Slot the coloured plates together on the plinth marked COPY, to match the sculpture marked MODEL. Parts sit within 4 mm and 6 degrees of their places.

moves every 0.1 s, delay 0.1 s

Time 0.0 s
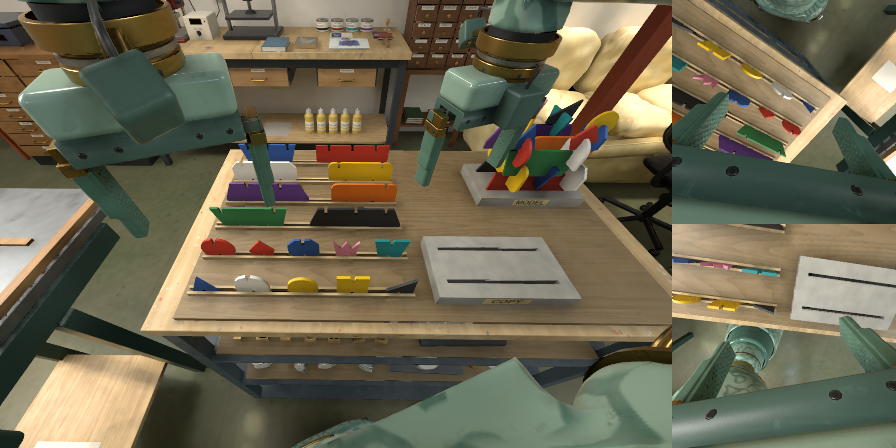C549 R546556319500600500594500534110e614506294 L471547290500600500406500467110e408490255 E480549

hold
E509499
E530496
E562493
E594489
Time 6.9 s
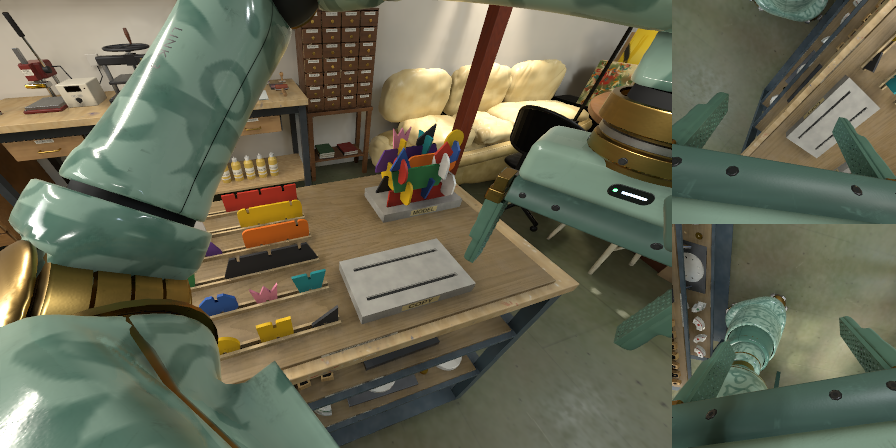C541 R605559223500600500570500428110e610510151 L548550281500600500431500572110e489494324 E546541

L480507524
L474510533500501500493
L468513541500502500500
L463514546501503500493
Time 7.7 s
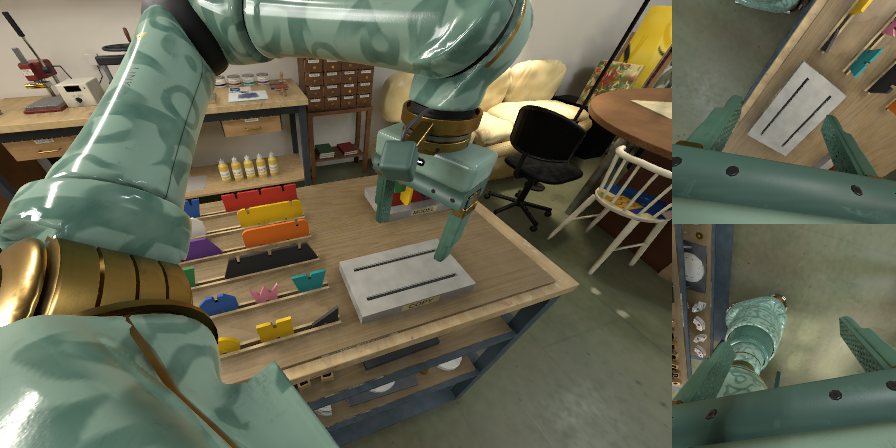C541 R606559223500600500570500428110e610510151 L523561313501600500437501577084e453512340 E546541

L460515548501506501500
L460515549501506501494
L461516549501506501500
L461515548500506501493
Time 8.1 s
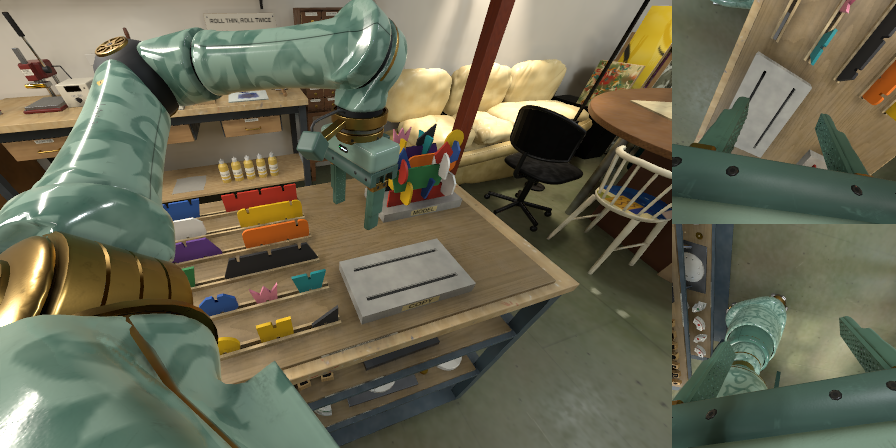C541 R606559223500600500570500428110e610510151 L506568333501600500444500583071e433525339 E546541

L460515548500506501500
L460515548501506501494
L460515549501506501500
L461515549501506500493
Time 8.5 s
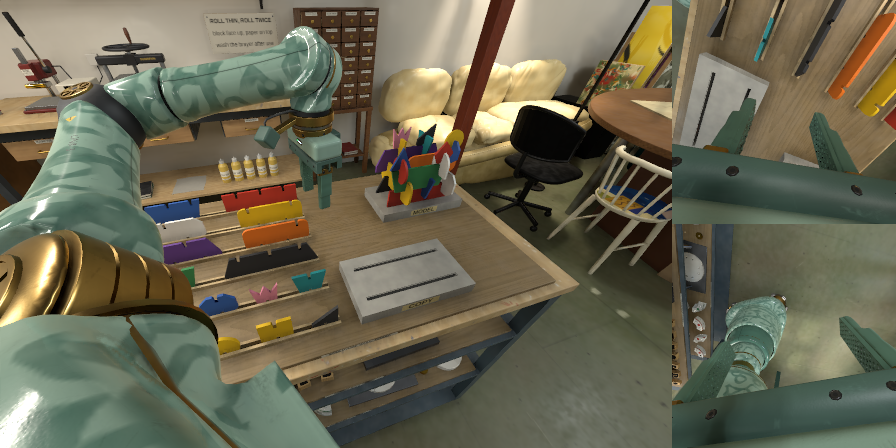C541 R606559223500600500570500428110e610510151 L490574354500600499452501588058e421534335 E546541

L461516549501506500500
L460516549501507501494
L461515548501507501500
L461514548501506500493
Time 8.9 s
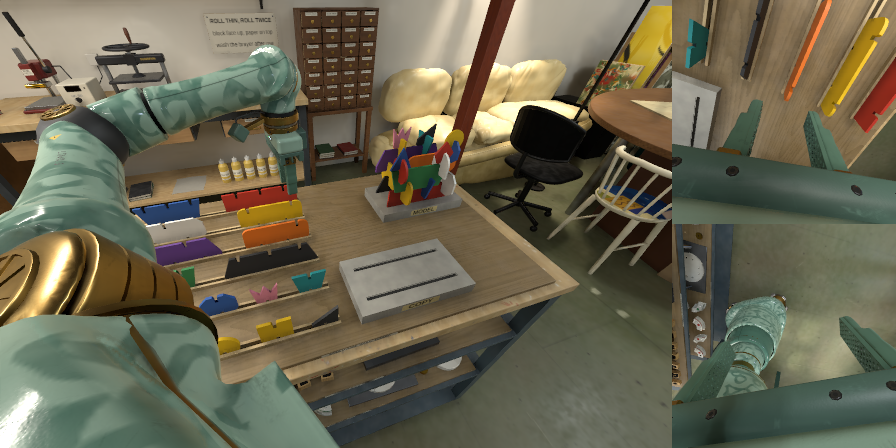C541 R606559223500600500570500428110e610510151 L473582375500600499461501592045e416538332 E546541

L462514548501505500500
L462515547501505500494
L463515547501505501500
L465516545501504501496
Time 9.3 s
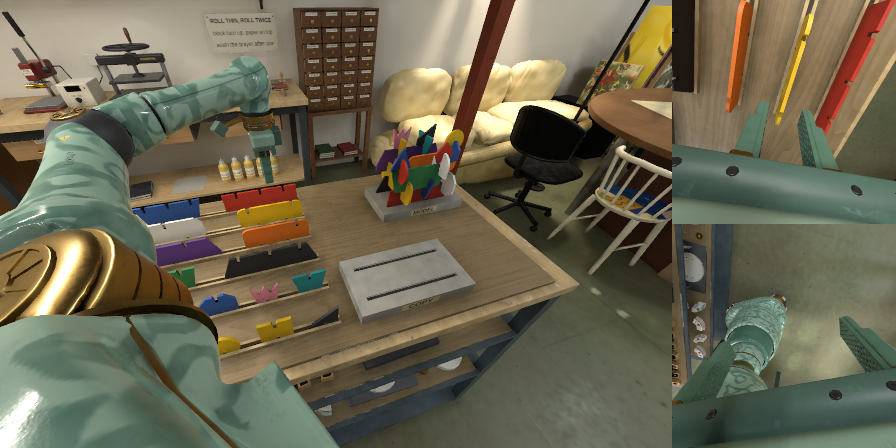C541 R606559223500600500570500428110e610510151 L456588395500600499468501595032e421538335 E546541

L472521536e523499513
L480526526e522501512
L489523515
L496518507
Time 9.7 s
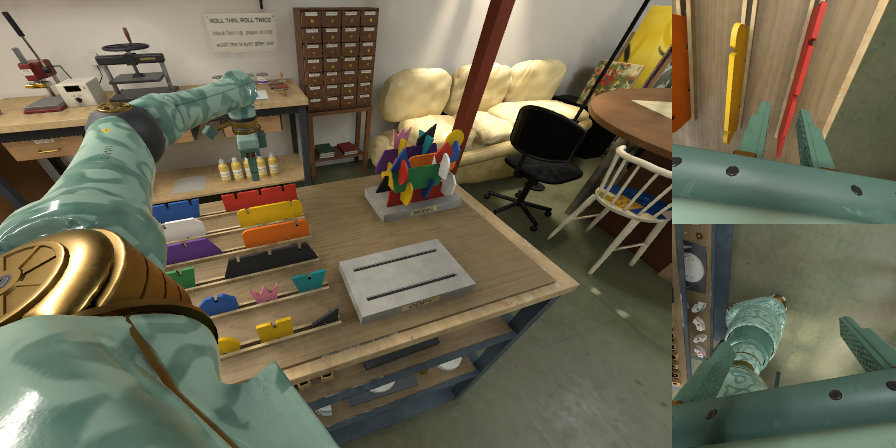C541 R606559223500600500570500428110e610510151 L445598409500600499470501595028e429539340 E546541

L499509503
L500502501501500500497
hold
hold
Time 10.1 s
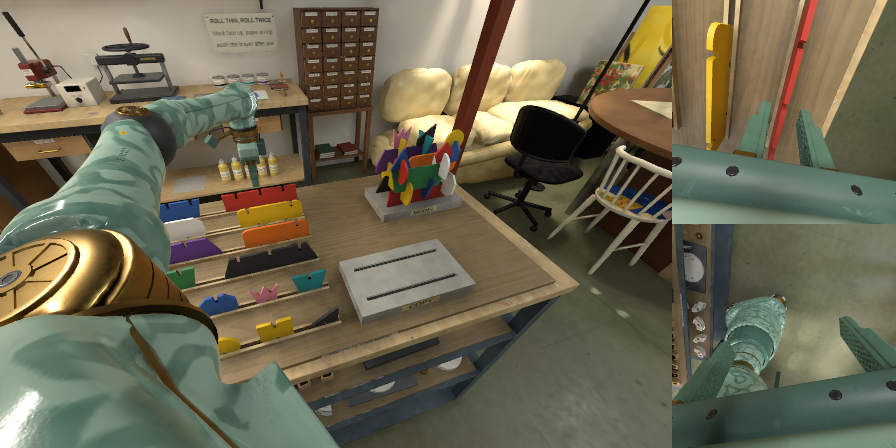C541 R606559223500600500570500428110e610510151 L445602410500600500470500596028e430540340 E546541

hold
hold
L501507501500500499500
L502515502501501499496
L503523502
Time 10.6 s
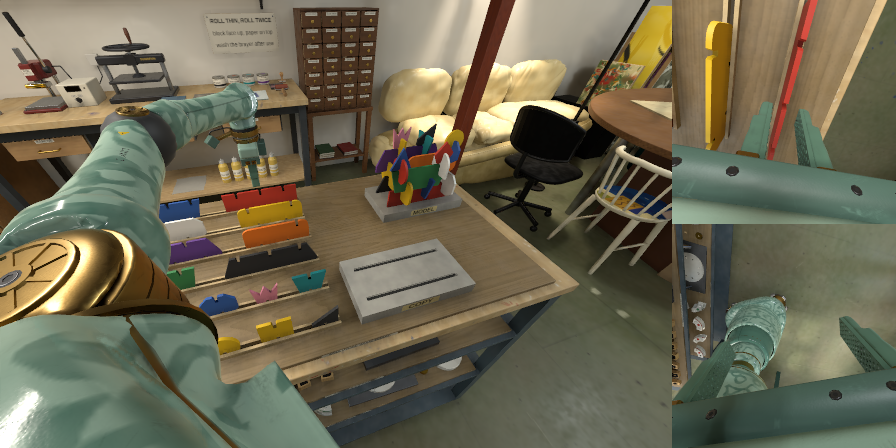C541 R606559223500600500570500428110e610510151 L445604411500600500470500596021e431541340 E546541

L502526502
L501523501
L500516500
L500508499
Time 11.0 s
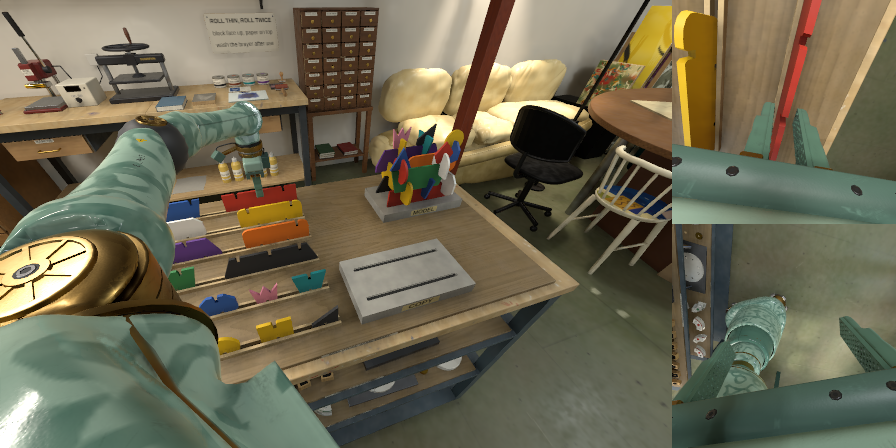C541 R606559223500600500570500428110e610510151 L446614411500600501471499596021e434545341 E546541

hold
hold
L500500500500500499479
hold
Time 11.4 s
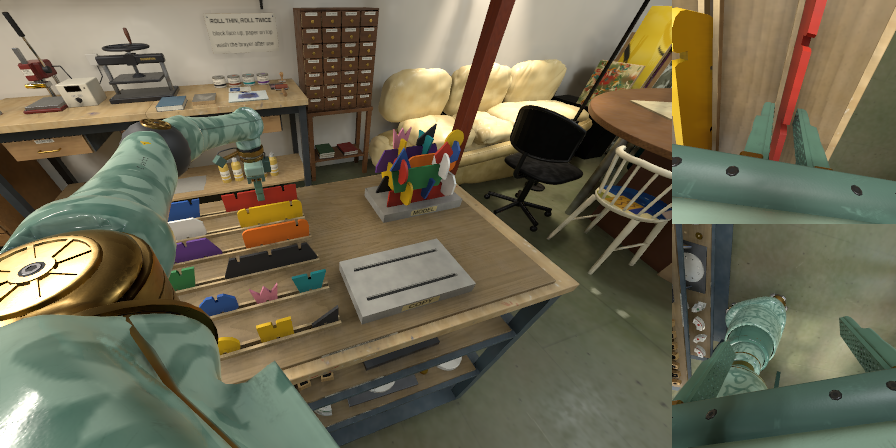C541 R606559223500600500570500428110e610510151 L446615411501600501471499596019e433545341 E546541

hold
hold
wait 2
L500491500
L500481499
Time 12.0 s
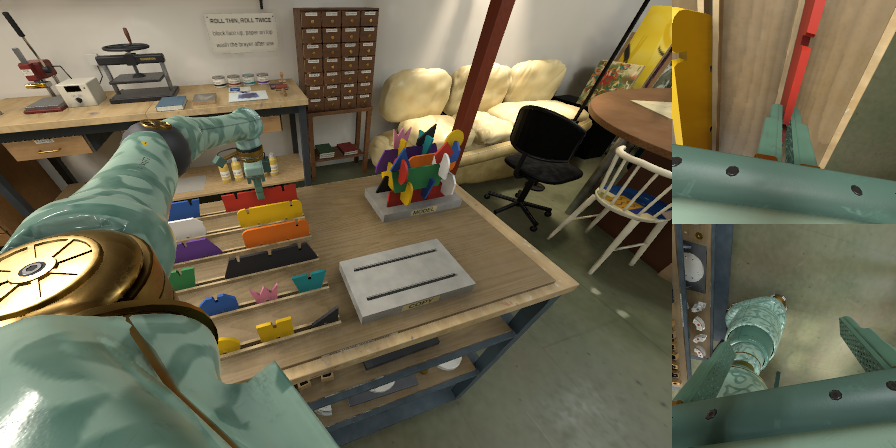C541 R606559223500600500570500428110e610510151 L446615411501600501471499596006e434545341 E546541

L501469498
L505460495
L514457488
L524461481
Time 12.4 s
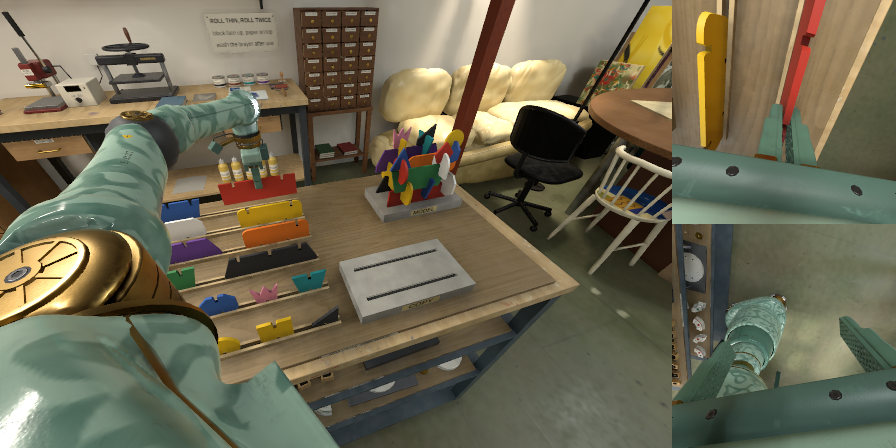C541 R606559223500600500570500428110e610510151 L448601410501600501471499596006e428540339 E546541

L535473473
L542486466500500500500
L546496463
L547501462
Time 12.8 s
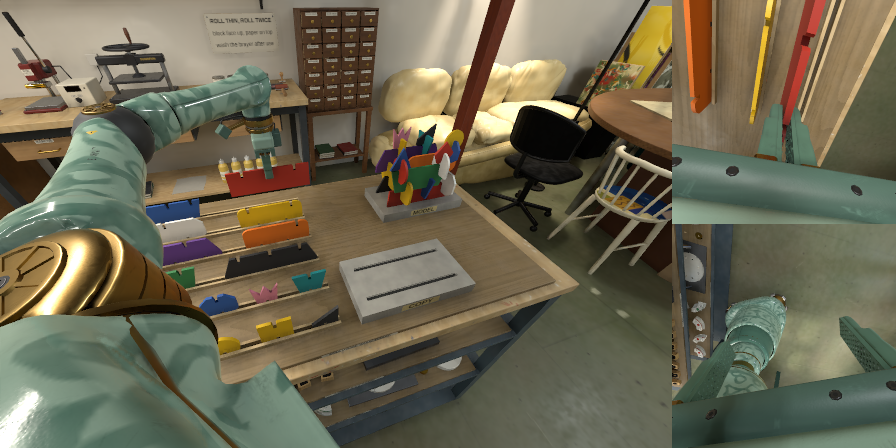C541 R606559223500600500570500428110e610510151 L463591397501600503471498596006e422538336 E546541

L548504462e504496503
L548504462e508494505
L547503462
L548504461
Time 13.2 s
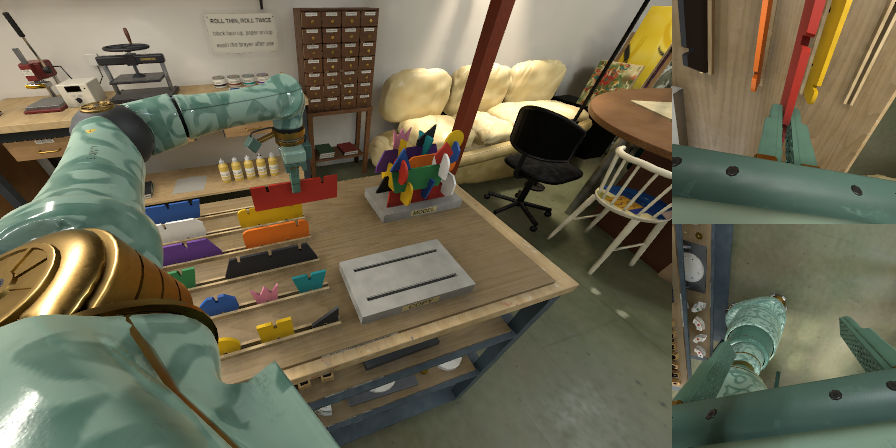C541 R606559223500600500570500428110e610510151 L483593382501600502471498596006e426537338 E546541

L548504461
L547503461
L547503461
L547504461e533490510
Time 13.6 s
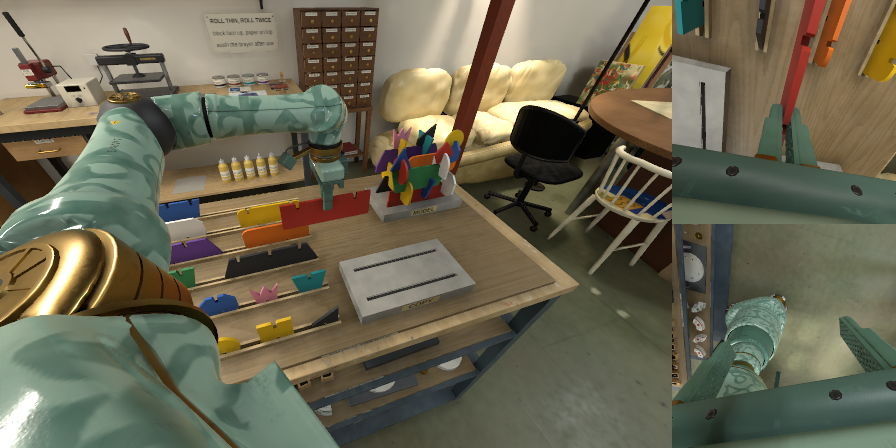C541 R606559223500600500570500428110e610510151 L500594367501600502471499596006e433535341 E546541

L548504462
L548503462
L547503461
L547503461
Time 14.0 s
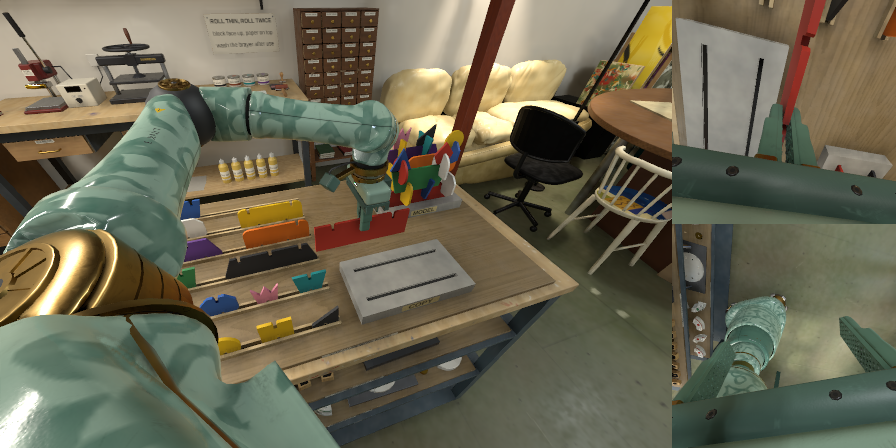C541 R606559223500600500570500428110e610510151 L523596349500600501471499596006e454531345 E546541

L545504462
L542506465
L532513473
L522520481
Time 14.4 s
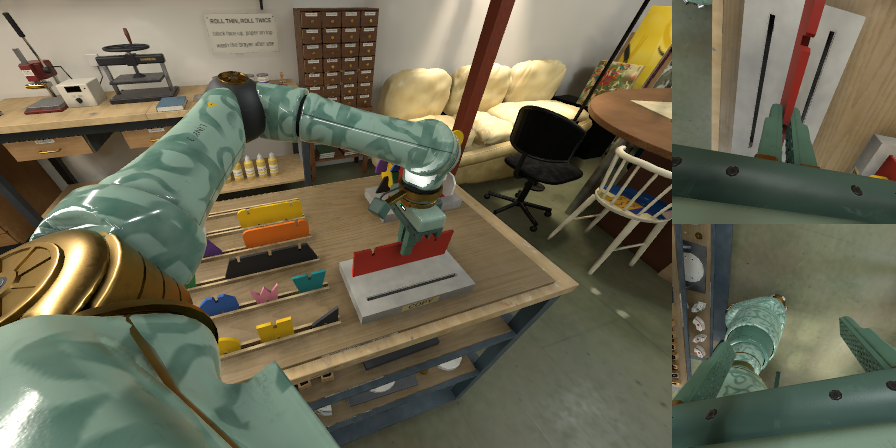C541 R606559223500600500570500428110e610510151 L542598334500600501471499596006e473531345 E546541

L511520491
L503515497500500499500
L500508499
hold
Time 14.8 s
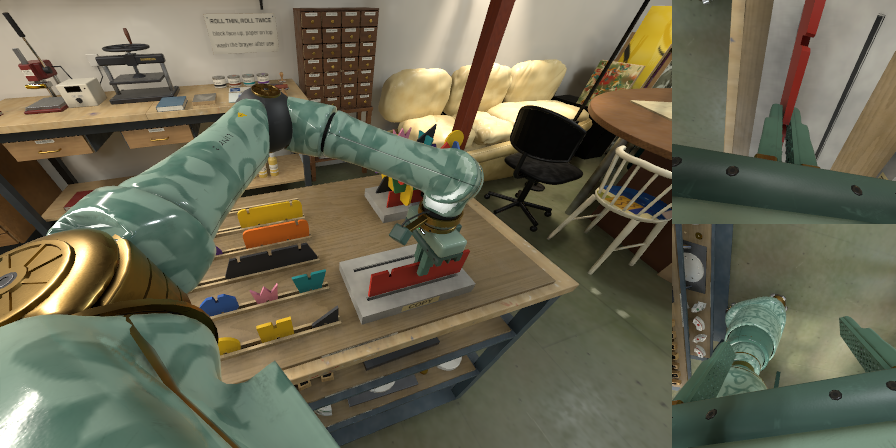C541 R606559223500600500570500428110e610510151 L546605330501600501471499596006e477534344 E546541

hold
hold
L499500501500500501500
L499501502499500503500
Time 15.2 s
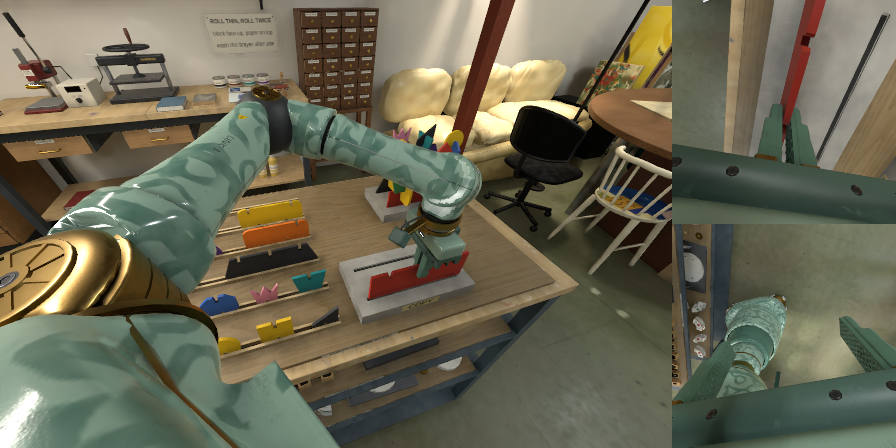C541 R606559223500600500570500428110e610510151 L546606330501600501471499596006e477535344 E546541

L499502502498500503500
L499504501
L499504500
L500502499
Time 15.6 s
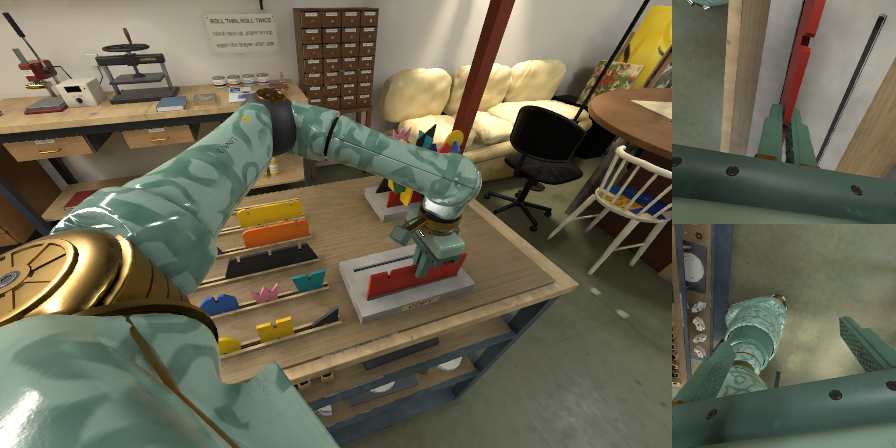C541 R606559223500600500570500428110e610510151 L546608331498600499471500596006e478536344 E546541

L500501498
L500501497
L500501498
L501502500
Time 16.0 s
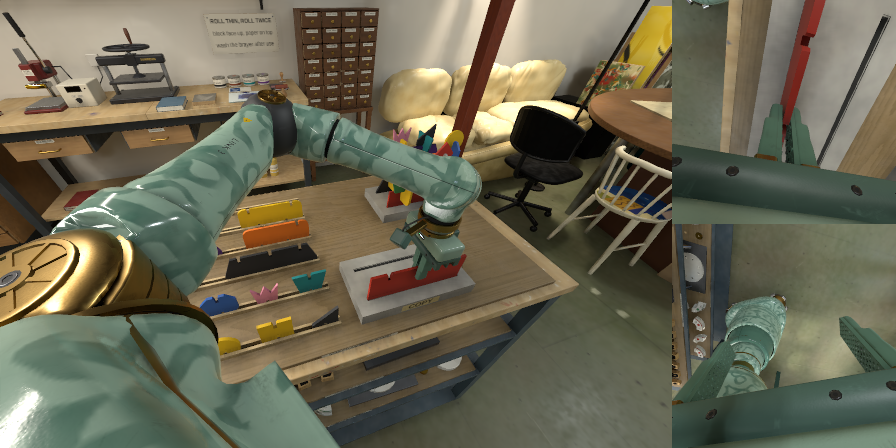C541 R606559223500600500570500428110e610510151 L546608331498600500471499596006e479536344 E546541

L501503500
L500504500500501499500
L500504500
L499504499500500498500
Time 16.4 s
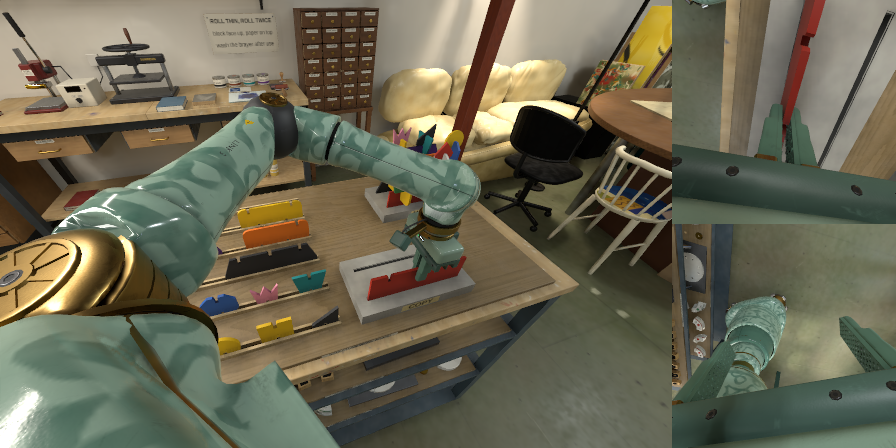C541 R606559223500600500570500428110e610510151 L546610331499600500472500596006e479537344 E546541

L498504499
L499504499500500499500
L499503500500500499500
hold
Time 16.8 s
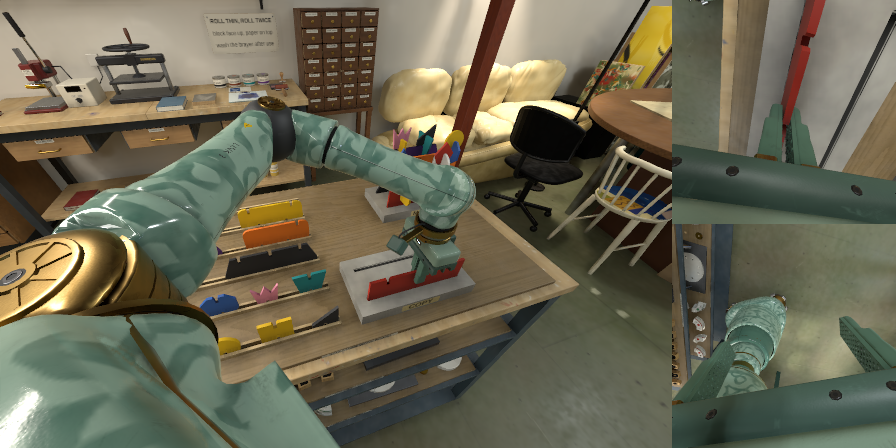C541 R606559223500600500570500428110e610510151 L546612331501600500471500596006e477538344 E546541

hold
hold
L500499500500500500520
hold
hold
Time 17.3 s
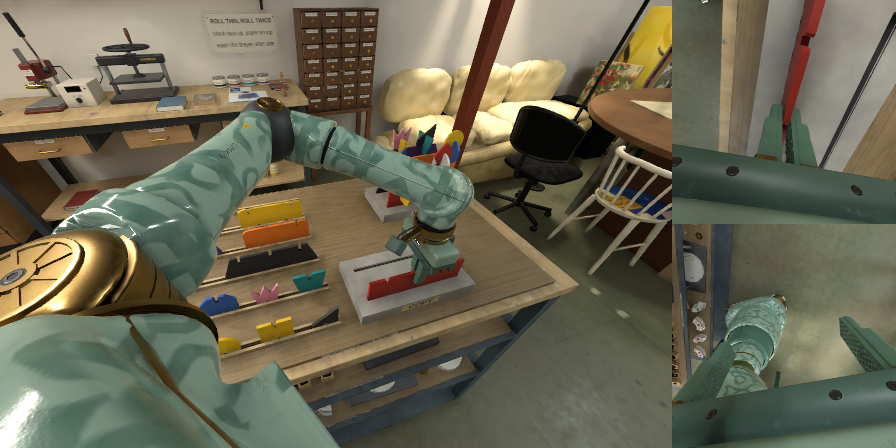C541 R606559223500600500570500428110e610510151 L546612331501600500471500596022e477538344 E546541

hold
hold
hold
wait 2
L500491499
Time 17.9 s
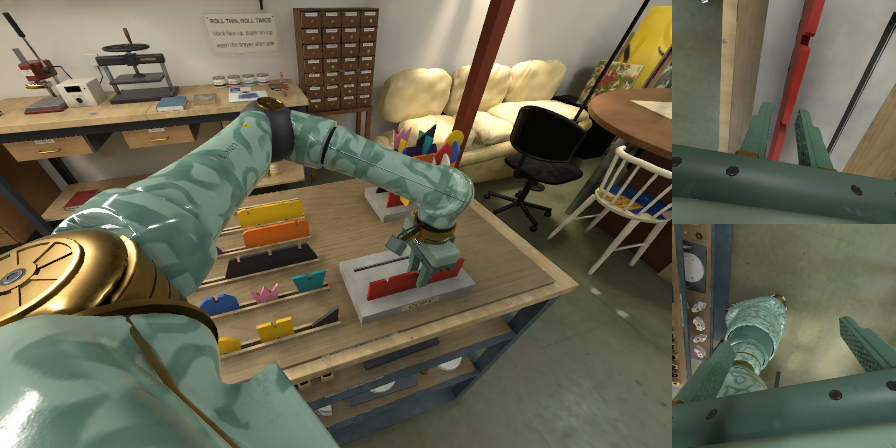C541 R606559223500600500570500428110e610510151 L546612331501600500471500596026e477538344 E546541

L499481499
L498469500
L495461501
L484461503
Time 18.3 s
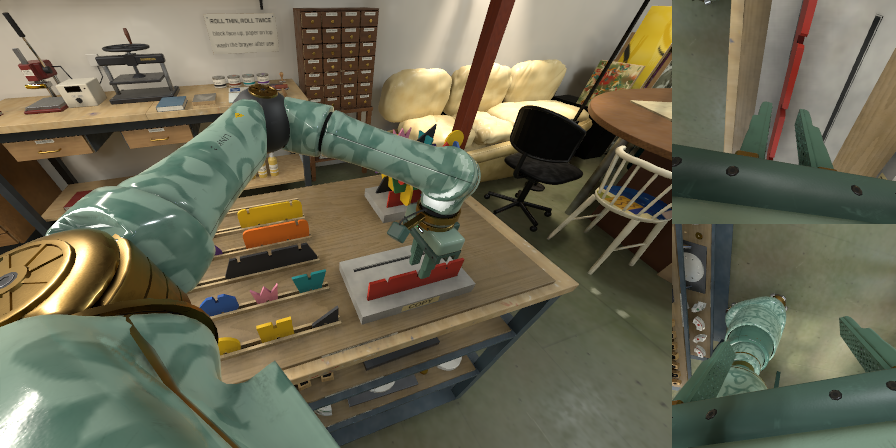C541 R606559223500600500570500428110e610510151 L545602331501600500471500596026e476534344 E546541

L471468506
L457483510
L446497513
L440505513501500501500
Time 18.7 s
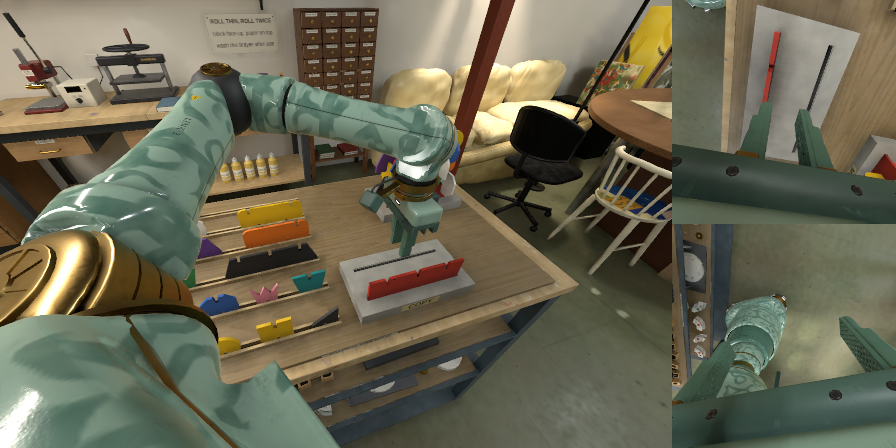C541 R606559223500600500570500428110e610510151 L528591335502600500471500596026e457528345 E546541

L438508513
L437508513
L437508514
L437509514
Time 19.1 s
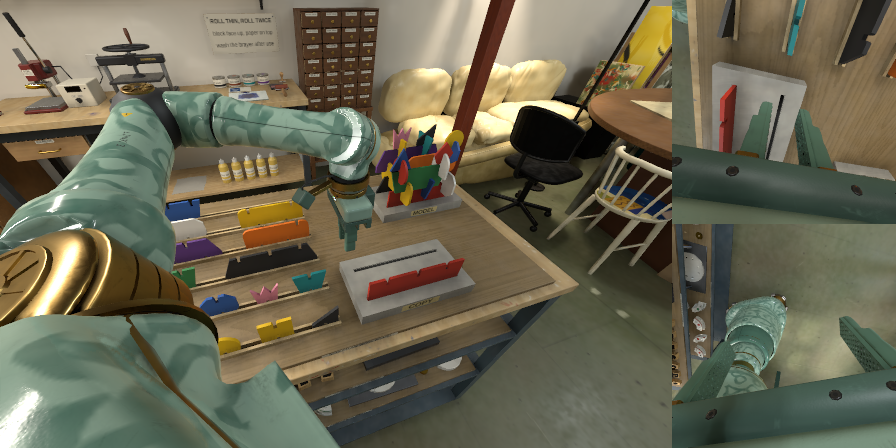C541 R606559223500600500570500428110e610510151 L502595340502600501471499596026e429535339 E546541

L438509513
L437509513
L439509512e455521461
L448510510e466521465
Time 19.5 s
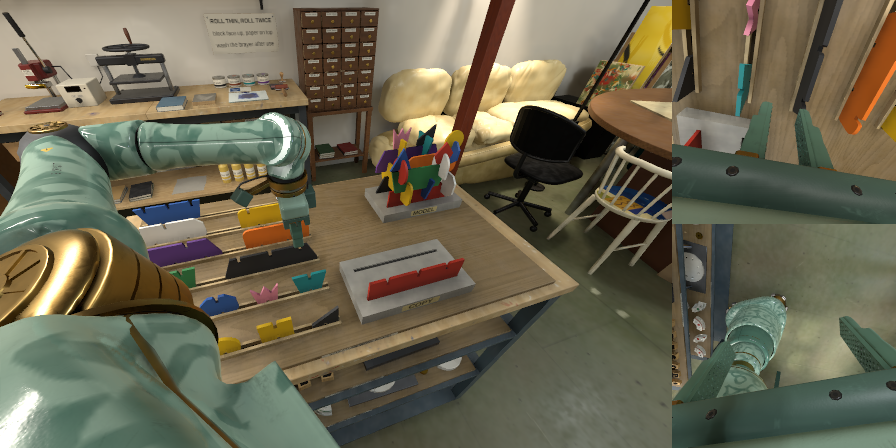C541 R606559223500600500570500428110e610510151 L476598346502600501472500596026e406543324 E546541

L460512508500500502500
L475515505
L488515502
L496509501
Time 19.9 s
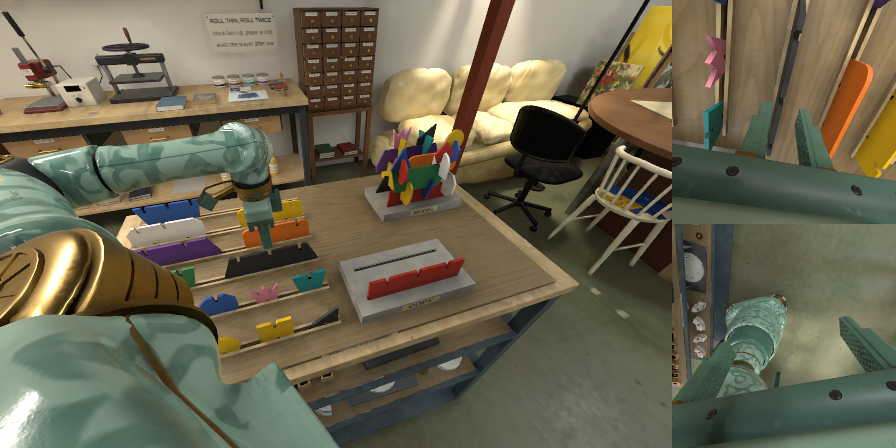C541 R606559223500600500570500428110e610510151 L465603348501600501472499596026e400548317 E546541

L499503500
hold
hold
L501505498
L502512497500500500496
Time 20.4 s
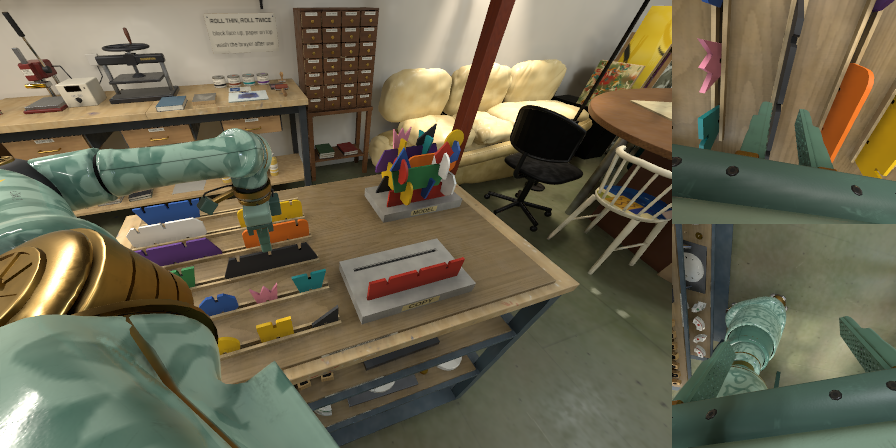C541 R606559223500600500570500428110e610510151 L465605348501600501472499596026e400548316 E546541

L502518498499500499500
L501521499
L500519499
L500514499e502503501
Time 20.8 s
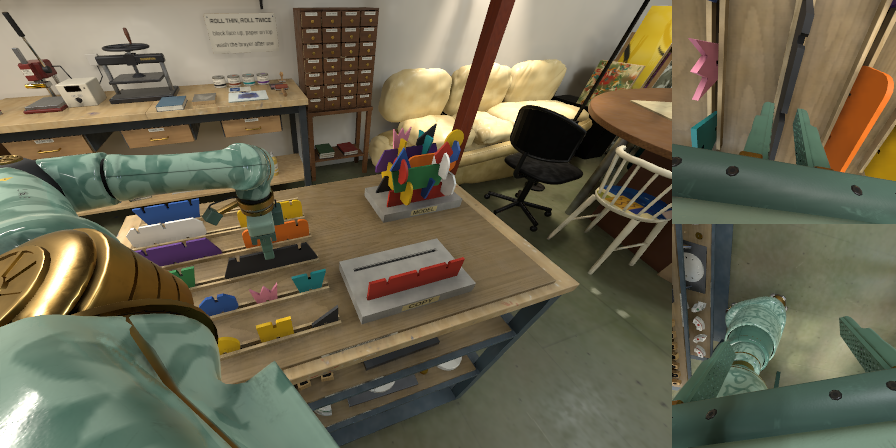C541 R606559223500600500570500428110e610510151 L465613347501600500472501596022e400547317 E546541

Le501504500
L500501500
hold
L500500500500500500478
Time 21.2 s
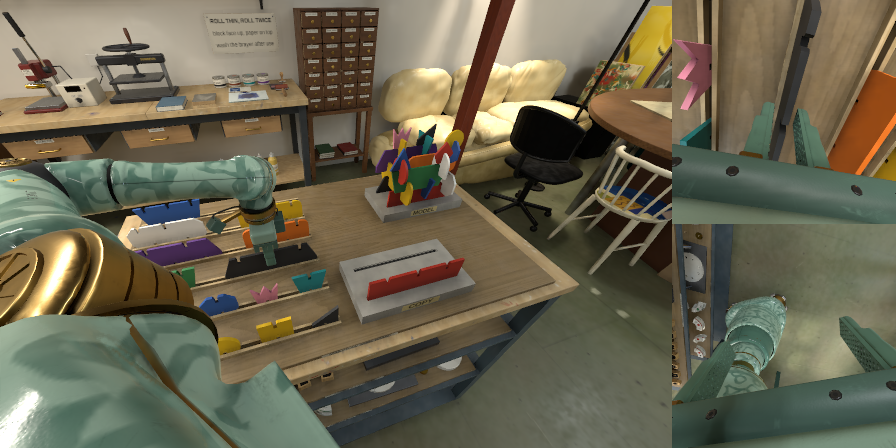C541 R606559223500600500570500428110e610510151 L466616347502600500472500596022e400549317 E546541

hold
hold
hold
hold
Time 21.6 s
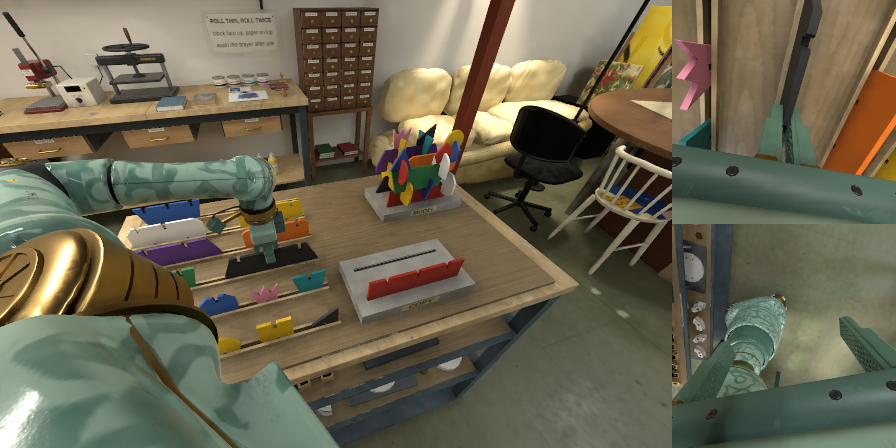C541 R606559223500600500570500428110e610510151 L466616347502600500472500596006e400549317 E546541

hold
L500491499
L501483499
L504474500
L509468500
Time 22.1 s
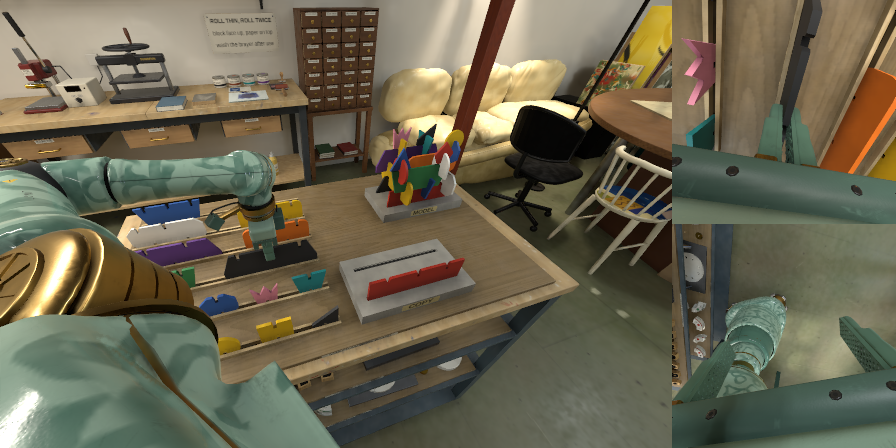C541 R606559223500600500570500428110e610510151 L466611347502600500472500596006e400548317 E546541

L522472501
L536480501
L547488502
L554494502
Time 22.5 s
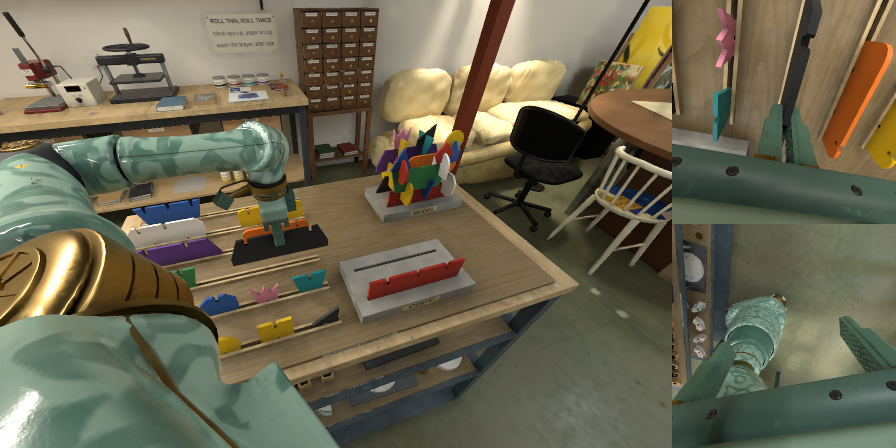C541 R606559223500600500570500428110e610510151 L475601348501600500472500596006e406544324 E546541

L556497501
L556497501
L557497502e553482524
L557497502e555483519
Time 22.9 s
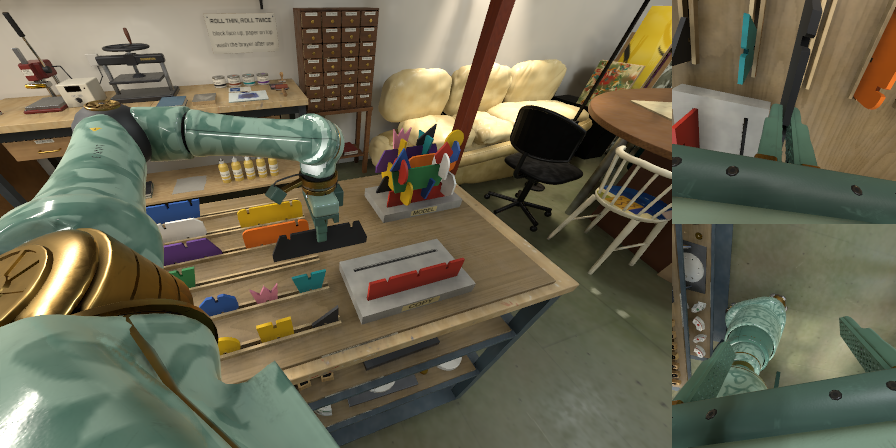C541 R606559223500600500570500428110e610510151 L498599348500600500471500596006e427536339 E546541

L557497502501500499500e556488514
L557497502e554490509
L554498502
L549501501
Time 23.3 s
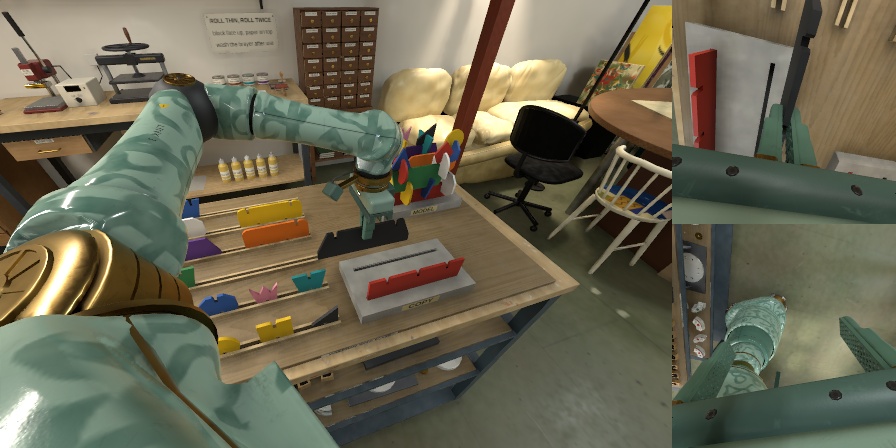C541 R606559223500600500570500428110e610510151 L522598349500600500471500596006e452530345 E546541

L536511501
L524518501
L512518501
L503513501
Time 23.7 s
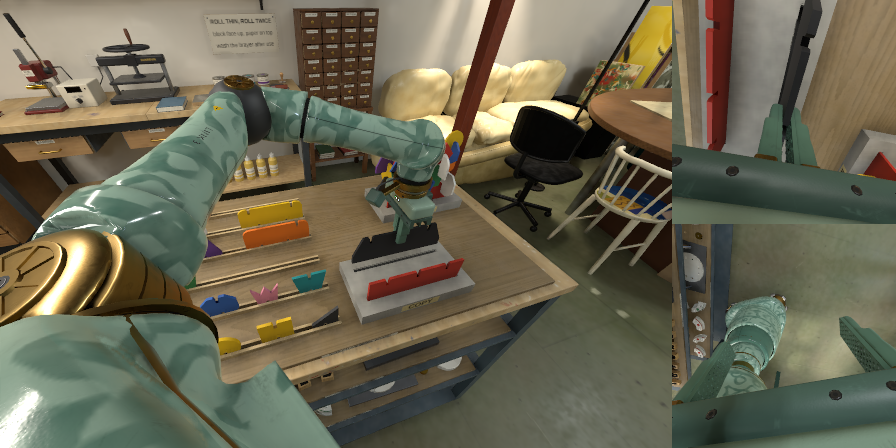C541 R606560223500600500570500428110e610510151 L540603350500600500472500596006e470533345 E546541

L499507501
hold
hold
hold
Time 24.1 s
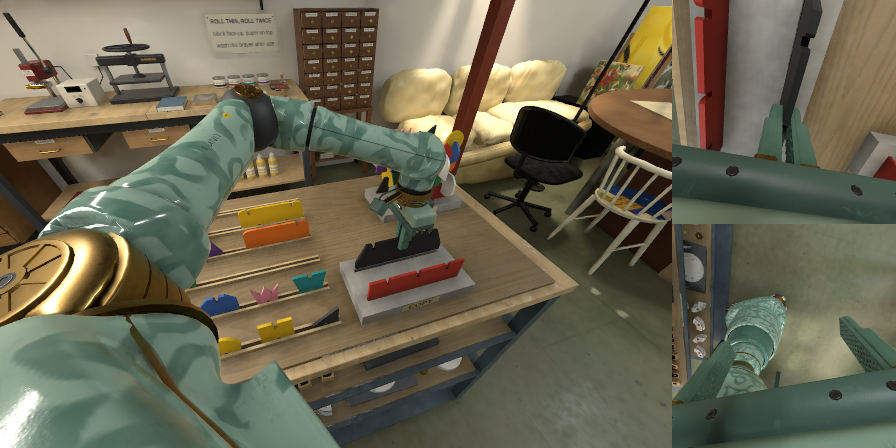C541 R606560223500600500570500428110e610510151 L540606350501600501471499596006e470534345 E546541

hold
hold
L499499500
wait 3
L499500500500500501500
L499502500499500503500
L499504500
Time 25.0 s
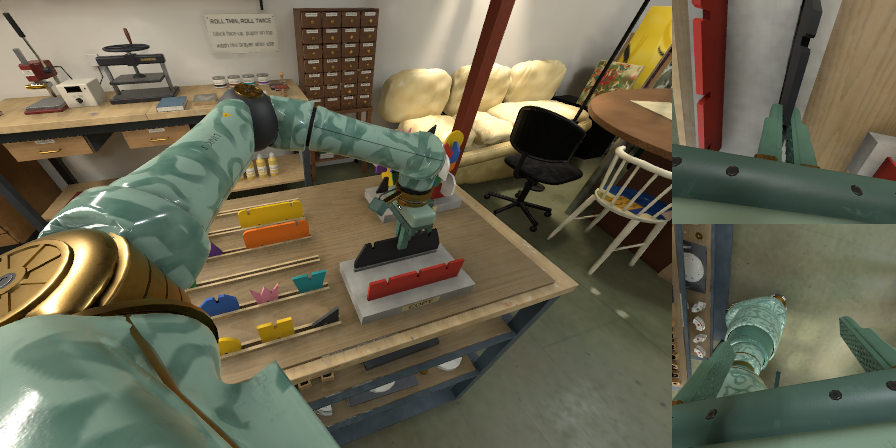C541 R606560223500600500570500428110e610510151 L540607350499600500471499596006e471534345 E546541

L500504500
L500503499
L500501498
L500500498
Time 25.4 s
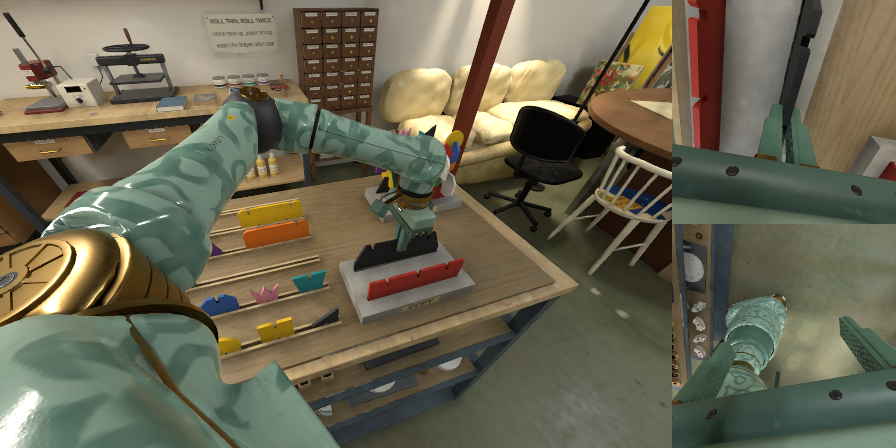C541 R606560223500600500570500428110e610510151 L540608350498600500471499596006e472535345 E546541

L500500498
L501502499
L501503501
L500504501500500500500
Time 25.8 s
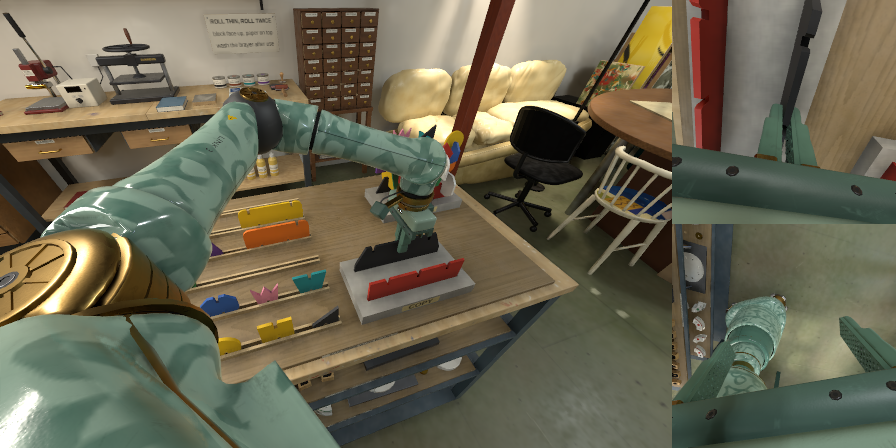C541 R606560223500600500570500428110e610510151 L540609350499600500471499596006e472535345 E546541

L499505501
L498506500500500499500
L498508500501500498500
L500500500500500500500
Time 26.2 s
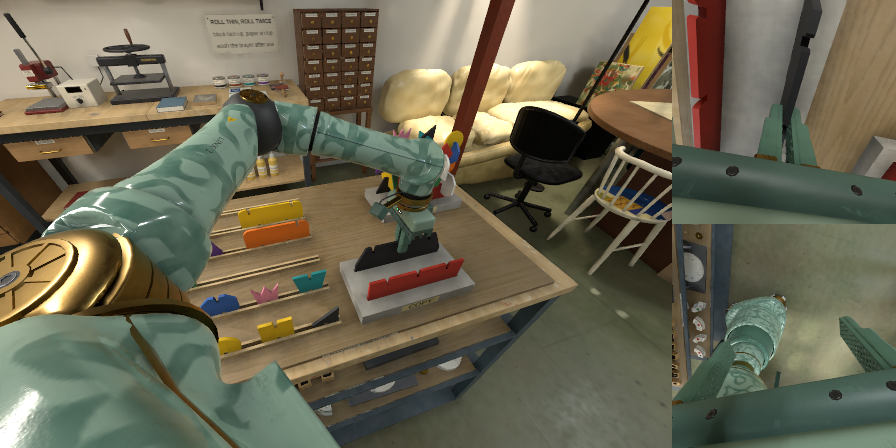C541 R606560223500600500570500428110e610510151 L540609350500600500471500596006e471536346 E546541

L499500500
hold
hold
hold
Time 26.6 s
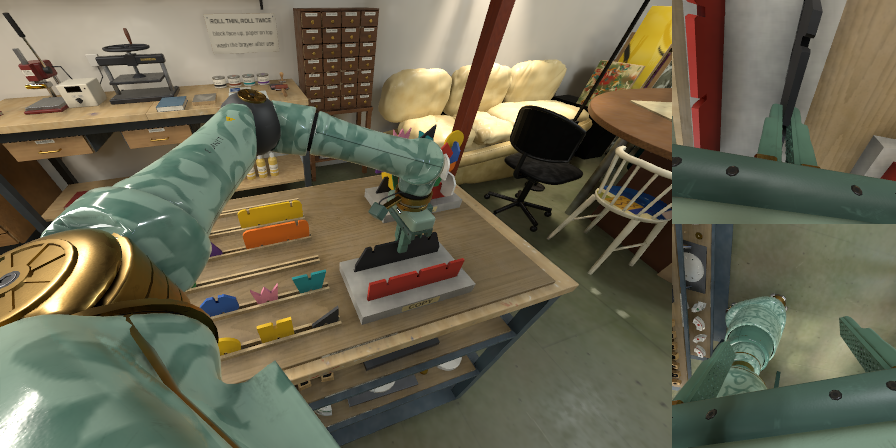C541 R606560223500600500570500428110e610510151 L540609350500600500471500596006e471536346 E546541

hold
L498495500501500499500
L497491500
hold
hold
